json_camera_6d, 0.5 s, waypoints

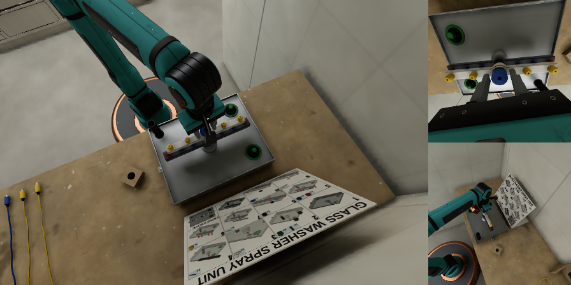R -26 -37 597, 6 36 93, -85 50 -14, 43. Camera 712, -6 -36 -93
{"arm": {"position": [-0.026, -0.037, 0.597], "rotation": [0.518, 0.788, -0.334, -0.854, 0.502, -0.140], "gripper": 0.043}}

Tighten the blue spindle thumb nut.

{"arm": {"position": [-0.026, -0.036, 0.597], "rotation": [0.518, 0.788, -0.333, -0.854, 0.501, -0.140], "gripper": 0.023}}
